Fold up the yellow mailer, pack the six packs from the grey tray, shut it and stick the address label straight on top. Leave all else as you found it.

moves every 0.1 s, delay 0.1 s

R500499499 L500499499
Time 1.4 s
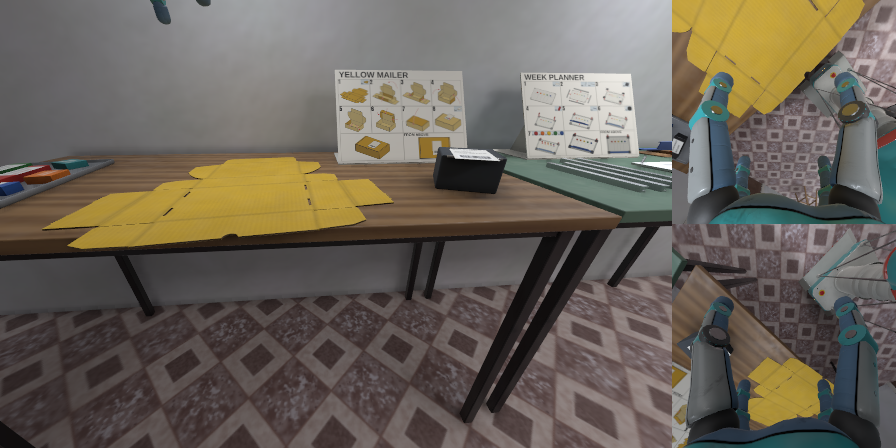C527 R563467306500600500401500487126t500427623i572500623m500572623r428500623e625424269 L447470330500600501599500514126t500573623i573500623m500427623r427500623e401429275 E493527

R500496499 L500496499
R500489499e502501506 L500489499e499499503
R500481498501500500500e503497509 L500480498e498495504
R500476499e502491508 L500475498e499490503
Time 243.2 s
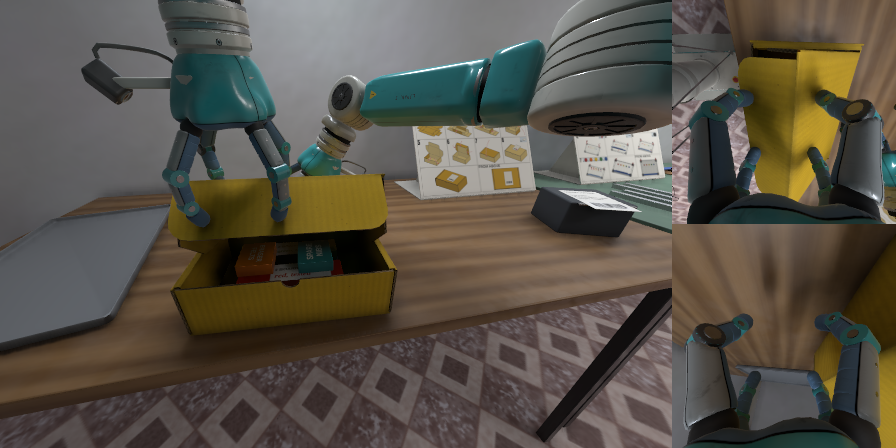C527 R480543363449586504452475416088t500449623i550500623m500550623r450500623e558490308 L475519312498599512419492558088t500551623i550500623m500449623r449500623e409475282 E489527

R487507492 L515503499503500500500r500500499
R490505492 L513508503507500501500
R494503491 L505513507510500502500
R498501489 L501516506510500501500
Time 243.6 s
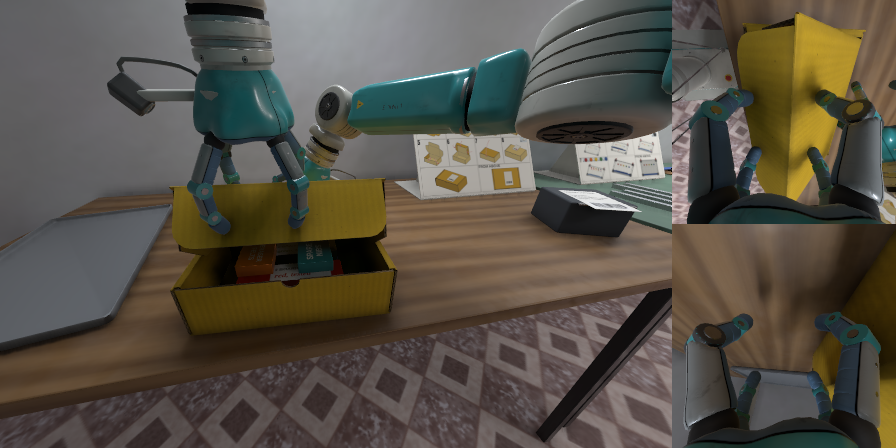C527 R475546359449586504452475416088t500449623i550500623m500550623r450500623e554491307 L480521313497598519419486557086t500551623i550500623m500451623r450500623e412475283 E489527

R501499490 L500518502509500501500m500501500
R501499494 L500519497511500502500m500500501r500500501
R500499496 L500519493512499502500
L501517491509499501500
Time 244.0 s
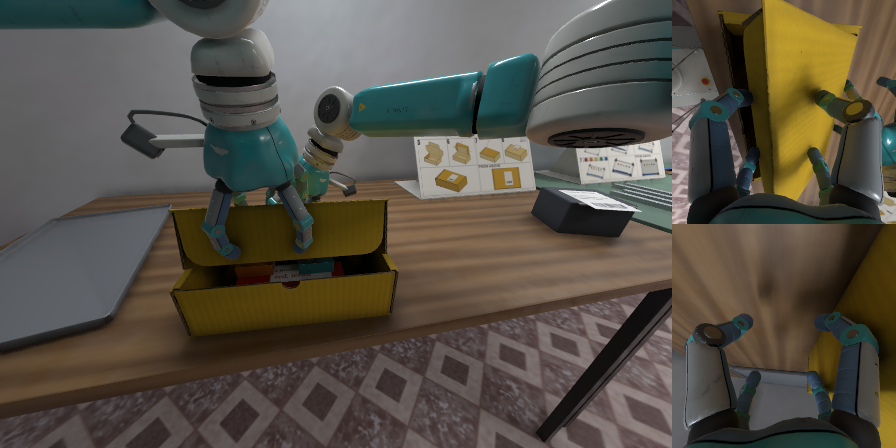C527 R475546357449586504452475416087t500449623i550500623m500550623r450500623e557492307 L480529314495594534420476555087t500550623i551500623m500449623r449500623e412479282 E489527

Rm500502500 L501514492503500500500t500500501m500501500
Ri501500500 L501508495489500498500r501500500
Ri501500501 L500503497476500497500
L500503498471500496500m500503499
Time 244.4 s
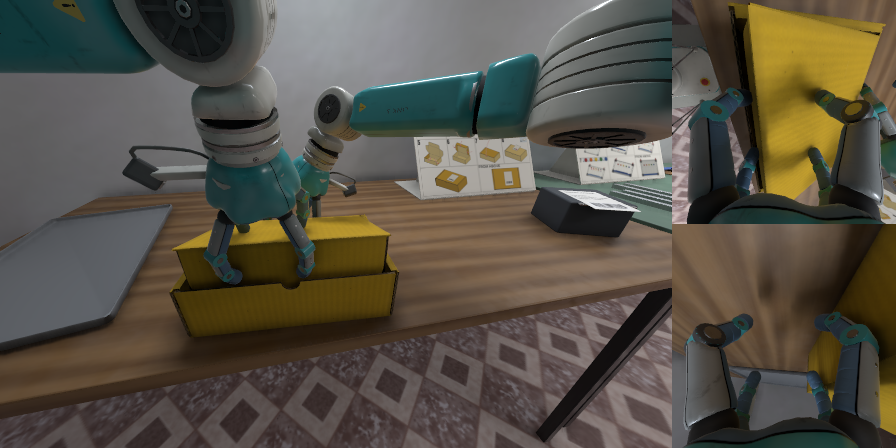C527 R475546357449586504452475416087t500449623i550500623m500549623r450500623e557492308 L480534311496596528419480556089t500550624i551500623m500448624r448500623e412483282 E489527

Rm500503500 L500506498473500495500
L500510498482500497500m500503500r503500500
L500513498
L501509497t500500499m500500501
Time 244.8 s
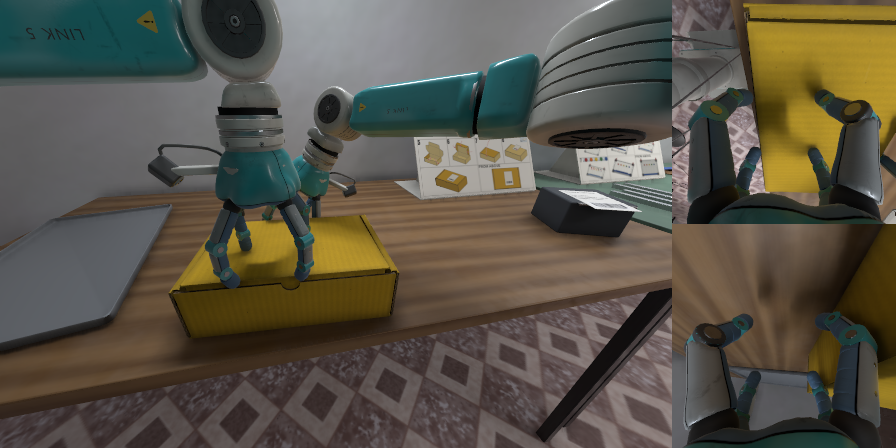C527 R475547356449586503452475416088t500449623i551500624m500550623r450500623e557492307 L480538310500600497419502558086t500551624i551500623m500451623r448500623e414485282 E489527

Lm500499500r503500500
Rm500503500
L500502498m500498500r503500501
R502495500t500504500i497500499m500497500r504500500 L499499498t500496500i496500500m500504500r507500501
R514480505500501500500t500512500i489500499m500488500r512500500 L497484499499500500500t500488500i488500500m500512500r514500501
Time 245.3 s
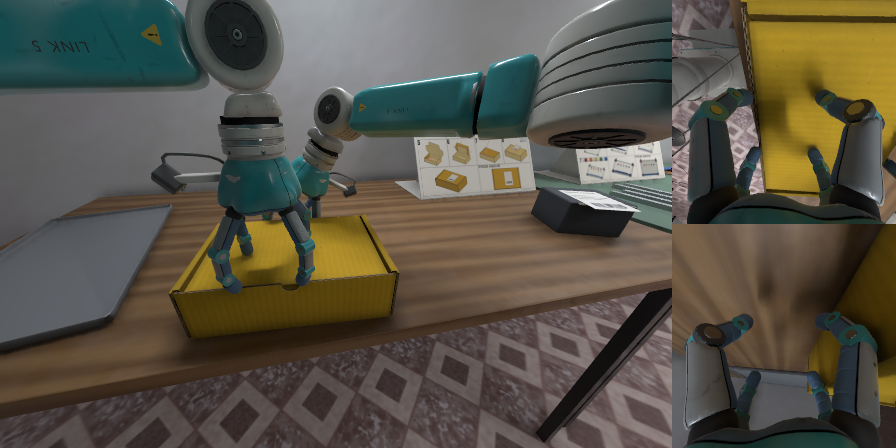C527 R475547356449586503452475416088t500449623i551500624m500550623r450500623e557492307 L481539310501600498419502558087t500551623i551500623m500450623r449500622e414486282 E489527

R526464511501502500500r512500500 L493468501500500500500i488500500r513500501
R531457510t500510500i488500500m500488500r512500500 L483468504503500501500t500490500i488500500m500512500r512500500
R531458505t500511500i488500500m500488500r511500500 L471478506504501501500t500499501i498500500m500502500r502500500
R533466501501501499500t500503499i495500499m500494499r505500499 L461486508505501501500t500487497i480500495m500520495r520500494
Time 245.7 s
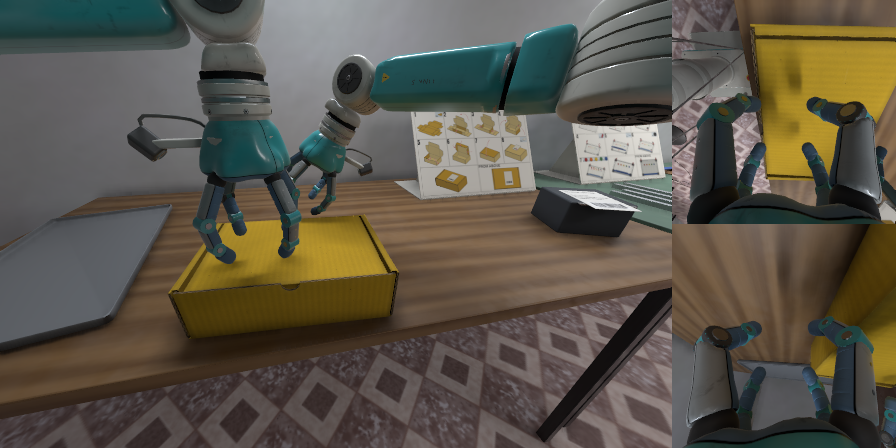C527 R484534360449586505450475417066t500461623i541500623m500540623r461500623e567487310 L477530311500600500419500558065t500540623i540500623m500461623r461500624e410481281 E489527

R538477496503502498500t500514496i480500495m500479494r521500494 L457489509505500501500t500497500i496500500m500503500r504500500
R545491490505503497500t500503500i496500500m500497500r503500500e548500494 L457490509505500501500t500495500i497500500m500502500r503500500
R549500487506504496500t500511498i485500496m500485496r514500496 L457490508505501501500t500491498i489500497m500511497r511500497
R551504486507504496500t500497502i504500502m500506502r494500502 L457490508505501501500t500499501i502500501m500498501r498500501
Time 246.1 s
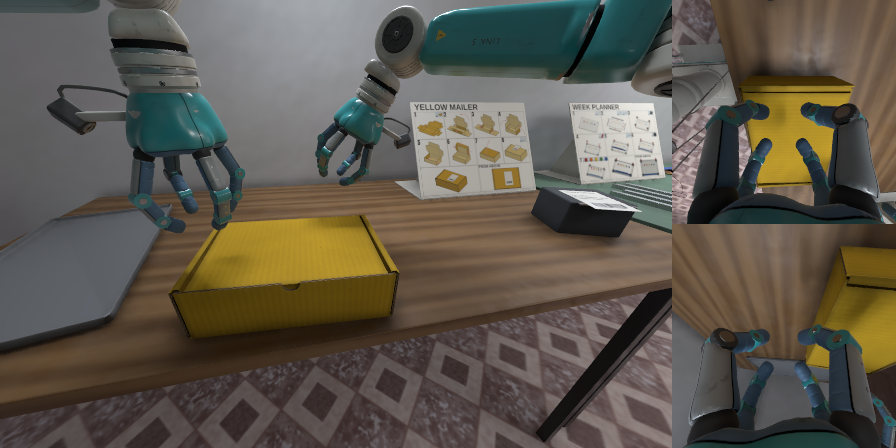C527 R501524359452587511447481417040t500472621i526500621m500525621r475500620e585482310 L459525315499600507419495559051t500533623i531500622m500469622r470500622e396477276 E489527

R550505486507504496500i504500502m500505502r495500502 L459490508505500501500
R550505485507504495500 L475494504i507500502
R551505485507504495500 L492498501501500500500
R551505486507504496500 Lt500501500r498500500
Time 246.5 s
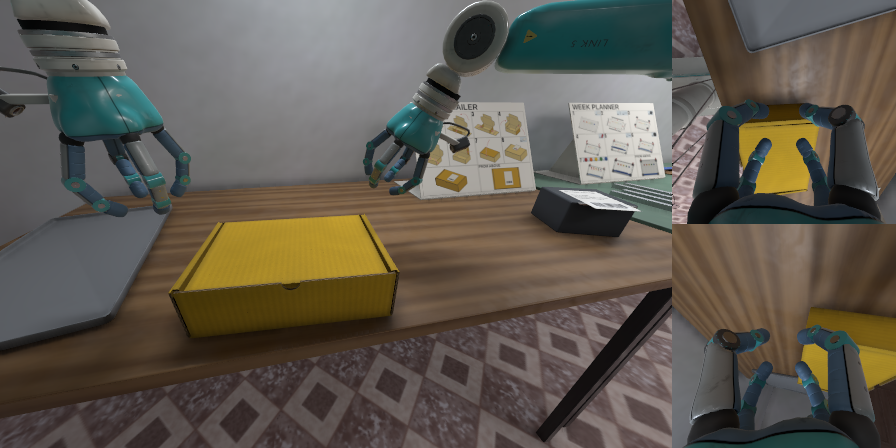C527 R524526354459588524441494420046t500470623i529500623m500529623r471500623e607482302 L443521318498599513420491559049t500532623i532500623m500469623r469500623e385475269 E489527

R550505486507504496500
R550505486507504495500
R550505486507504495500
R551505488507504495500 L501498499
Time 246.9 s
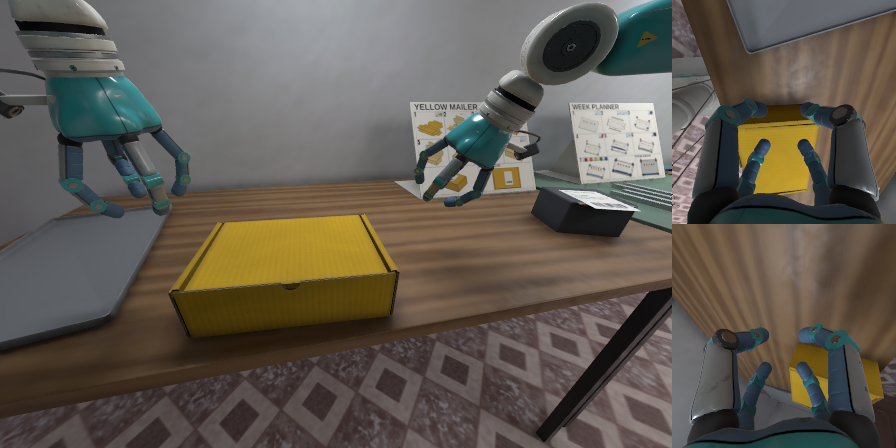C527 R547529348467587536436507424048t500469623i530500623m500530623r470500623e625478289 L442521318498599514420491559051t500533623i533500623m500468623r467500623e385475269 E489527

R551505490507504496500
R551505494507504496500e523481467
R551504498507505495500e519480470
R551505500507505495500e515482472
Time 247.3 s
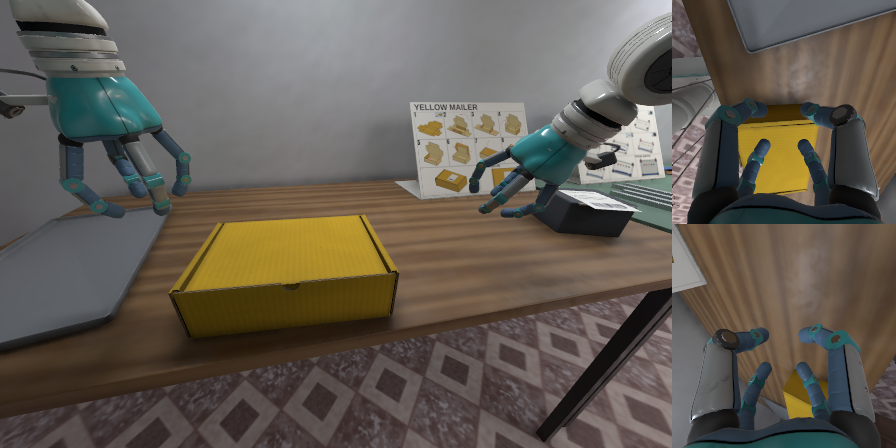C527 R570533345475585547432519429048t500469623i530500623m500530623r470500623e638472274 L443522318498599514420491559051t500533623i533500623m500468623r467500623e385475269 E489527

R551506500507504496500e511483475
R552505501508504496500
R553504501508504495500
R552507500507504495500
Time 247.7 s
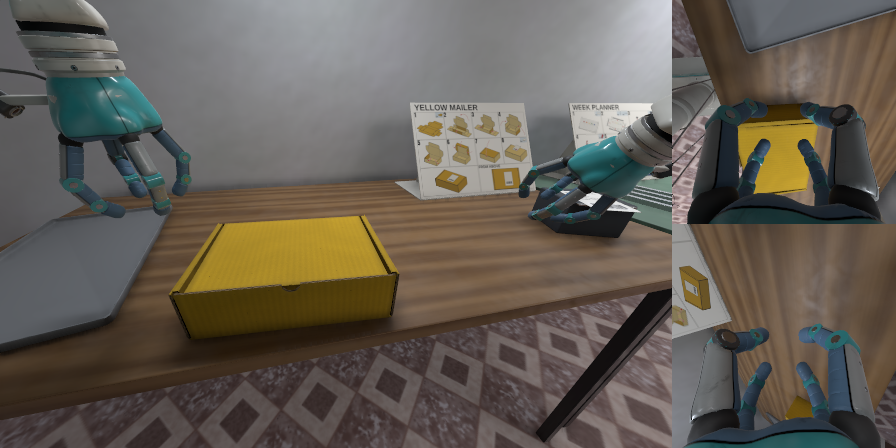C527 R593535346485580558429532437048t500469623i530500623m500530623r470500623e643464262 L443522319498599514420490559051t500533623i533500623m500468623r467500623e385475269 E489527

R551505501507505496500
R552505501507505496500
R552505501508504495500
R552505501508504495500
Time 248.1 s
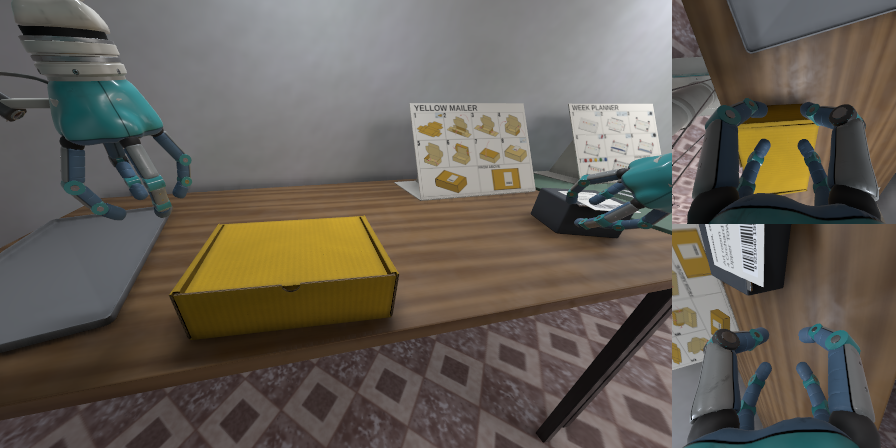C527 R616538346494574567428543446048t500469623i530500623m500530623r470500623e645459255 L443522318498599514420491559051t500533623i533500623m500468623r467500623e385475269 E489527

R548505501507504496500
R529502500504503497500
R509500499
hold
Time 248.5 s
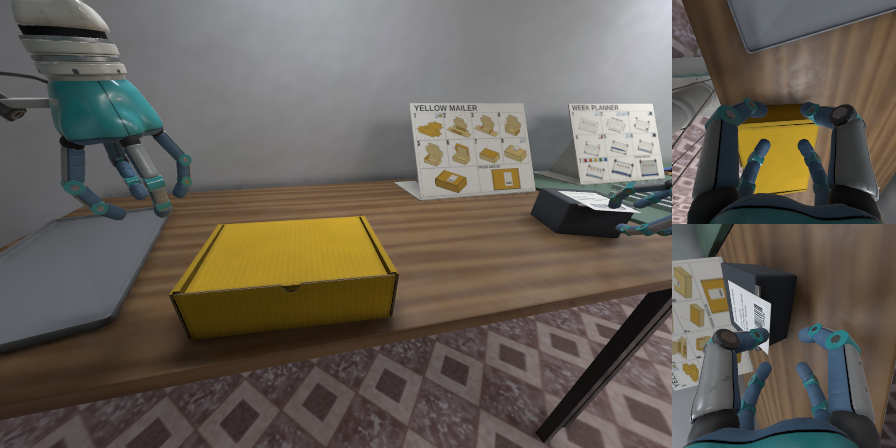C527 R635540347502567574428552454048t500469623i530500623m500530623r470500623e646458252 L443522318498599514420491559051t500533623i533500623m500468623r467500623e385475269 E489527

hold
hold
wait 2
R499499501 L500500500
hold
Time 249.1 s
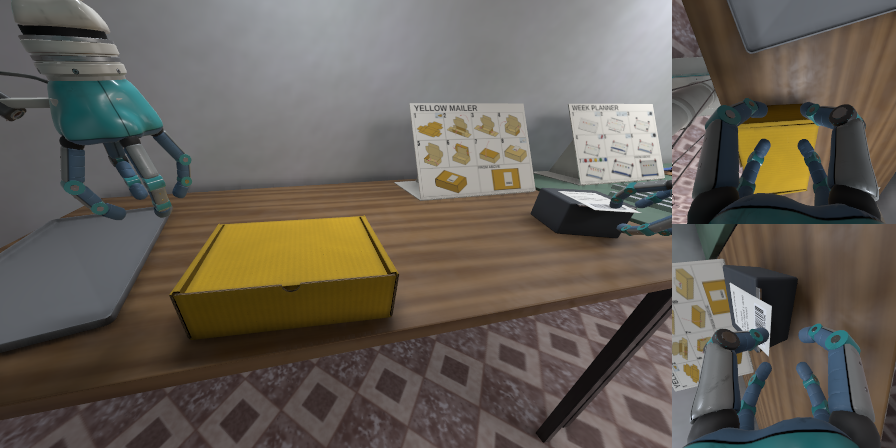C527 R636540347503567574428553455048t500469623i530500623m500530623r470500623e646458252 L443522318498599514420491559051t500533623i533500623m500468623r467500623e385475269 E489527

L500499500
hold
hold
R505499506500502500500
R509499512500504500500
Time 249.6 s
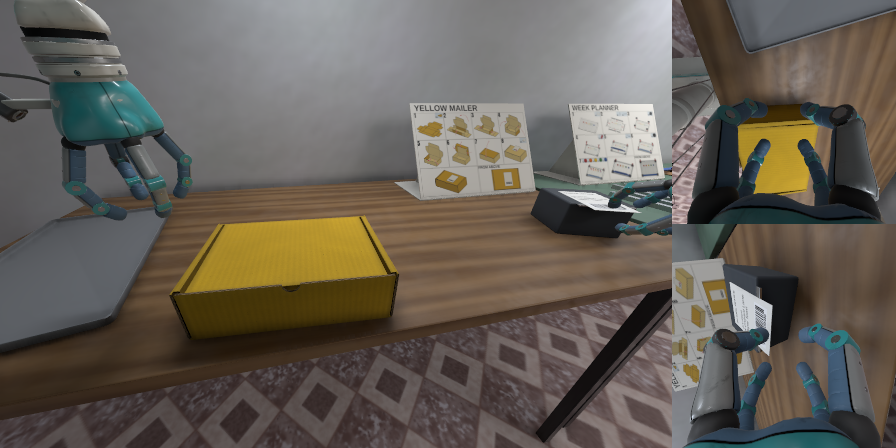C527 R635541347503567574428553455048t500469623i530500623m500530623r470500623e646459252 L443522319498599514420491559051t500533623i533500623m500468623r467500623e385475269 E489527

R508499515
R505499515
R503498516
R503498514
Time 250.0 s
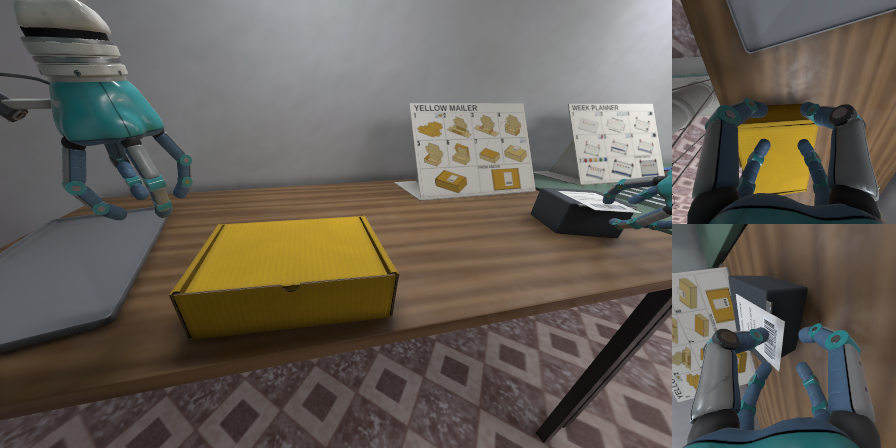C527 R639541353505567574427553457048t500469623i530500623m500530623r470500623e646462255 L443522319498599514420491559051t500533623i533500623m500468623r467500623e385475269 E489527

R502498508
hold
hold
hold
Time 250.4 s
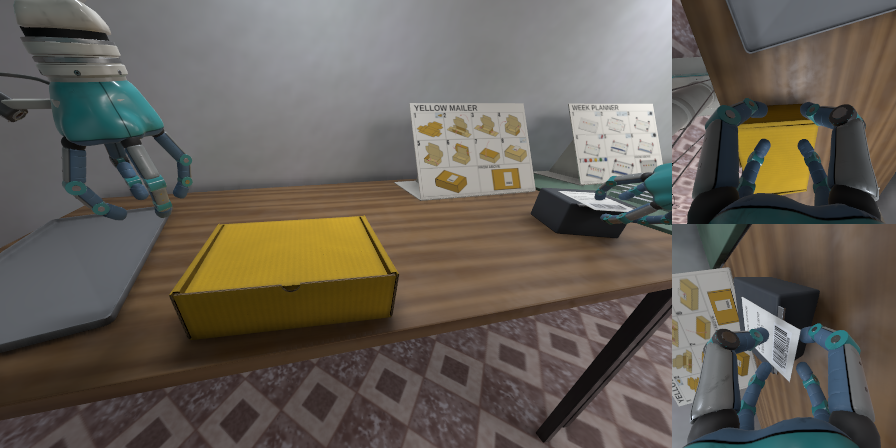C527 R639541357505567574427553457048t500469623i530500623m500530623r470500623e645464258 L443522319498599514420491559051t500533623i533500623m500468623r467500623e385475269 E489527

hold
R501499500
R501499499
hold
hold
